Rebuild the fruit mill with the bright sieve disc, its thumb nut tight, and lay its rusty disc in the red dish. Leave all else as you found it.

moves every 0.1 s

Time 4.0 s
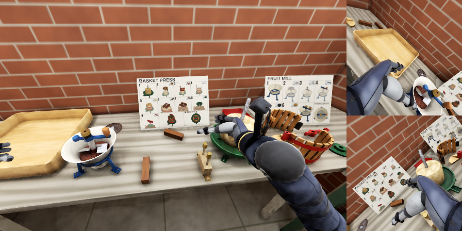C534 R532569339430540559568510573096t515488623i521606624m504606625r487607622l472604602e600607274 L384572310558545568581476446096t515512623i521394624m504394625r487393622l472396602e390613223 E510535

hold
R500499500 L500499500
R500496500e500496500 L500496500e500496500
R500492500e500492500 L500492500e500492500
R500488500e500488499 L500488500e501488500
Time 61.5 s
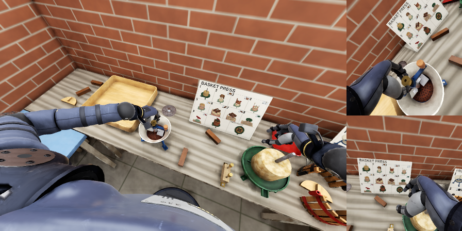C555 R594617310461587531562500578027t515518625i515576625m506544574r490540566l479539560e635567204 L473652347500600500442499419022t515470624i524432625m506435624r490457556l478458551e386582297 E517555

L503500497500451500500
L504500497500447500500t507463482i497524491
L504500498500446500500
L504500498501453500500
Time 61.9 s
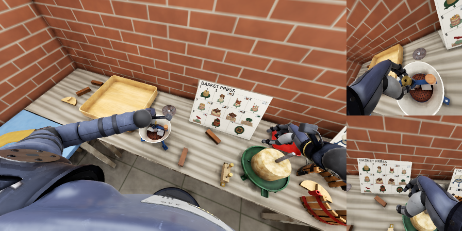C555 R594617310461587531562500578027t515518625i515576625m506544574r490540566l479539560e635568204 L473652346501600500516500401022t516470624i524432625m506435624r490457556l478458551e398600296 E517555

L503500499501464501500
L503499499500478501500e523515505
L503497499500491500500
L502495500
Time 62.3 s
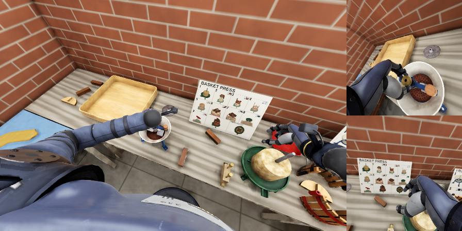C555 R594617310461587531562500578027t515518625i515576625m506544574r490540566l479539560e635567204 L473652346500600500542500409022t516470624i524432625m506435624r490457556l478458551e407607296 E517555

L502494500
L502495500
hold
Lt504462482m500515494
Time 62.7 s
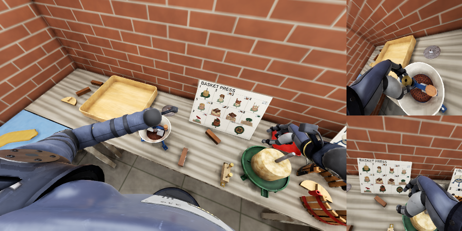C555 R594617310461587531562500578027t515518625i515576625m506544574r490540566l479539560e635567204 L473651346500600500542500409022t517470624i524432625m506436624r490457556l478458551e407607297 E517555

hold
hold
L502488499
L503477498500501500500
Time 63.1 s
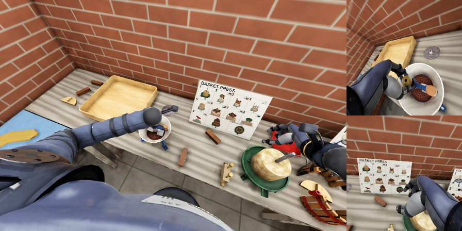C555 R594617310461587531562500578027t515518625i515576625m506544574r490540566l479539560e635567204 L474649346500600500542500409022t517470624i524432625m506435624r490457556l478458551e407607297 E517555

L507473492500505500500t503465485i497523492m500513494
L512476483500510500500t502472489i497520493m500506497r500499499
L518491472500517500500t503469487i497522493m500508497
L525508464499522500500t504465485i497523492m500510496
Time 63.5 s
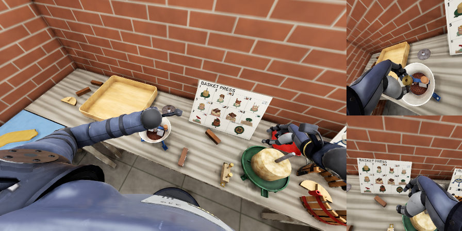C555 R594617310461587531562500578027t515518625i515576625m506544574r490540566l479539560e635567204 L480641337500600500523500403021t515470624i524431626m506437624r490457556l478458551e407606299 E517555

L529516462499524500500t505463483i497525491m500512495e501505494
L532517463500525500500i496525490e504505496
L535517467500526500500e508507498
L537517470500526499500t506465484e512508500
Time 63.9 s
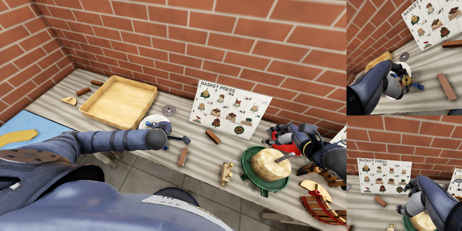C555 R594617310461586531562500578027t515518625i515576625m506544574r490540566l479539560e635568204 L495649322499600500484500401021t514470624i525432625m507437624r490457555l478458551e410609297 E517555

L539517474500526499500
L541517477499526500500t506464483
L544517481499526500500
L546517485500526499500e526505510
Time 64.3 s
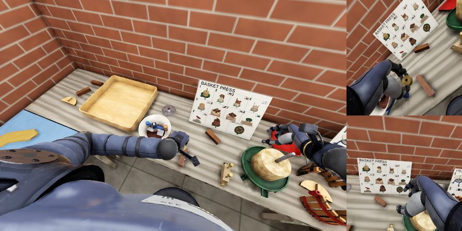C555 R594617310461587531562500578027t515518625i515576625m506544574r490540566l479539560e635567204 L514656312499600500447499415021t514470624i525432625m507437624r490457555l478458551e419613298 E517555

R500500500 L546518489500525499500e528502513
L544520492499523499500e529502512
L538528494499519499500e526503507
L529537496500515499500e521505501
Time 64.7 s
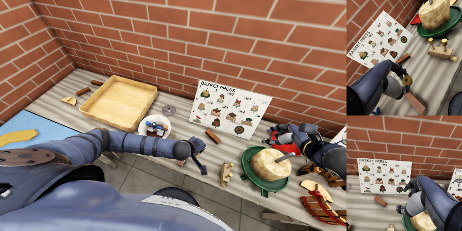C555 R594617310461587531562500578027t515518625i515576625m506544574r490540566l479539560e635568204 L532667308499600500423499436021t514470624i525432625m507437624r490457555l478458551e431614303 E517555

L516545498500508499500e514507494
L506548500500503499500
L501547501
L499543500
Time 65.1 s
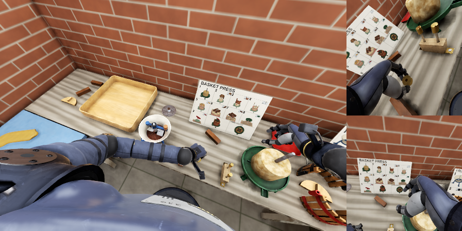C555 R594617310461587531562500578027t515518625i515576625m506544574r490540566l479539560e635568204 L535688308500600500419500441021t514470624i525432625m507437624r490457555l478458551e436618299 E517555

L498532501t507464483i496525490m499512495
L499520501
L500513500
L499509500
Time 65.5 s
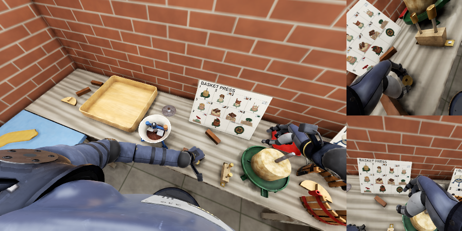C555 R594617310461586531562500578027t515518625i515576625m506544574r490540566l479539560e635568204 L535697308500600500420500441021t515470624i525432625m506437624r490457555l478458551e438621295 E517555

L499504501
hold
L500500500
hold
Lt505472489i496520494m500508497
L500499500t501490497i499507498m500503499
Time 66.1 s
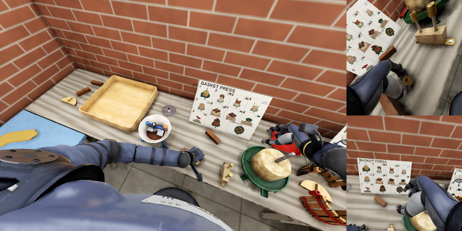C555 R594617310461586531562500578027t515518625i515576625m506544574r490540566l479539560e635568204 L535697308500600500420500440021t515470624i525432625m506437624r490457555l478458551e438621295 E517555

Lt500501500i500499500m500499500
L500499500t499502500i501498500m500498500
L500497500t500502500i500497500m500497500
L500488500t500503500i500496500m500496500e498496507
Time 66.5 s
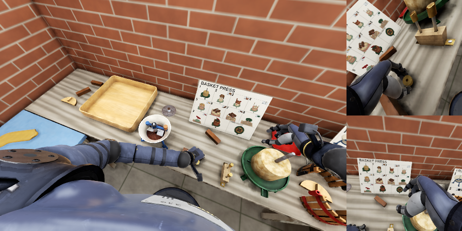C555 R594617310461586531562500578027t515518625i515576625m506544574r490540566l479539560e635568204 L535697308500600500420500440026t515473624i525429626m506435624r490457555l478458551e438621295 E517555

L500479500t500510500i499492500m500490501r500502504l500501504
L499477500i499495500l500501503
L499480500i499499500r500502507l501502506
L500488500t500502500m500498500r500500504l500501503
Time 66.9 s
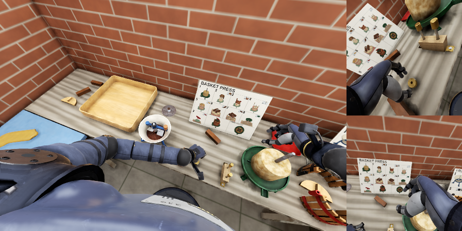C555 R594617310461586531562500578027t515518625i515576625m506544574r490540566l479539560e635567204 L535687308500600500420500440043t515482624i524423626m506425625r490459560l478460555e436619298 E517555

L500496500r500500504l500500503
Ll500500502
Lr500500502
Ll501500501
Lt499503501i499496501m500504498l501500501
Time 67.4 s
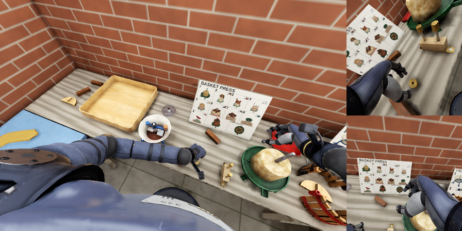C555 R594617310461586531562500578027t515518625i515576625m506544574r490540566l479539560e635567204 L535686308500600500420500440044t515483624i524424626m506425625r490459565l478460559e436619298 E517555

Lt500512502i497486502m499517488
Lt500522501i495477500m499530469r500501501
Lt500524498i494477497m500524459
Lt500517497i494486496m501513468
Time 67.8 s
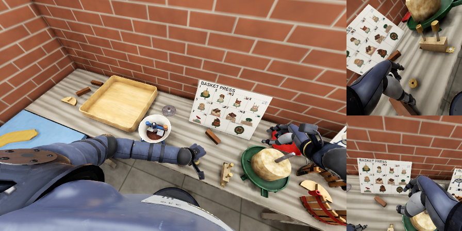C555 R594617310461586531562500578027t515518625i515576625m506544574r490540566l479539560e635567204 L535686308500600500420500440066t515507625i518398625m506456586r490460566l479461559e436619298 E517555

Lm501502482
Lm500500492
hold
hold
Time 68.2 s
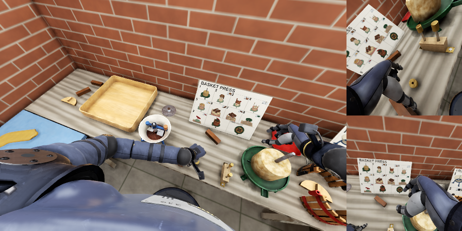C555 R594617310461586531562500578027t515518625i515576625m506544574r490540566l479539560e635568204 L535686308500600500420500440071t515512623i515396624m506456574r490460566l479461559e436619298 E517555

L500489500t500495501i500502500
L496478500500499500500t500485501i500510501
L482474498498493498500t500484501i500512501
L467474496496486496500t500487500i500509499e464495493
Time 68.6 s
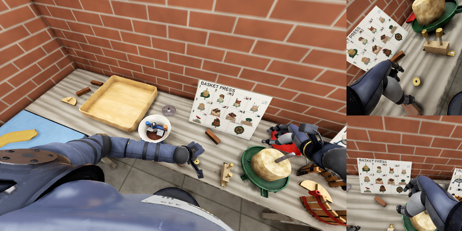C555 R594617310460586531562500578027t515518625i515576625m506544574r490540566l479539560e635567204 L529678307502600498424500435050t515497624i515409626m506456574r490460566l479461559e431617299 E517555

L456476494496482495500t500487500i500509499e456493488
L452478494495481495500t500487500i500511500
L451479497495480494500t500494500i500512500
L452479502495478493500t500497500i500505500
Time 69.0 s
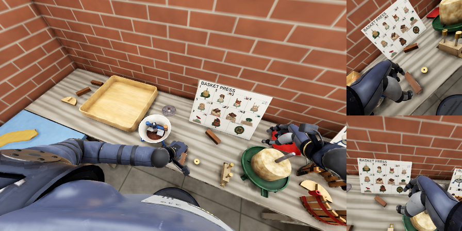C555 R594617310461586531562500578027t515518625i515576625m506544574r490540566l479539560e635567204 L509667306513599493447501415032t515485624i515422625m506456574r490460566l479461559e411613292 E517555

L453478508496477493500t500498500i500504500
L455476514497476492500e460475486
L458476520497476492500t500498500i500504500
L461476525498476491500t501485498i502516497m500500498r500500498l500500498
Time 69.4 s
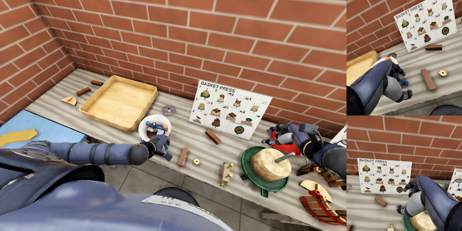C555 R594617310461586531562500578027t515518625i515576625m506544574r490540566l479539560e635568204 L493658311525597495476501403029t515483624i515424625m506456574r490460566l479461559e393603285 E517555

L466476530498476491500t500495499i500506499m501500500r499500500l500501500
L471477535499477492500t499502500i499496500m500500501r500500501l500500501
L477478539500478492500
L481480542501479493500t500505501e495488507
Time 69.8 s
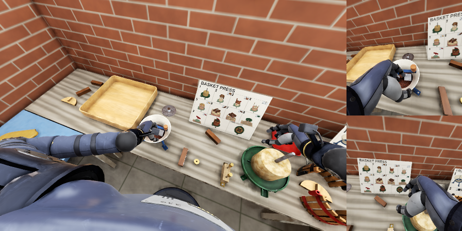C555 R594617310461586531562500578027t515518625i515576625m506544574r490540566l479539560e635568204 L479647329540592506515500401025t515481624i515425625m506456574r490460566l479461560e385594283 E517555

L483482544502480493500
L485488543502481493500
L490510532501486495500
L494531519501491497500
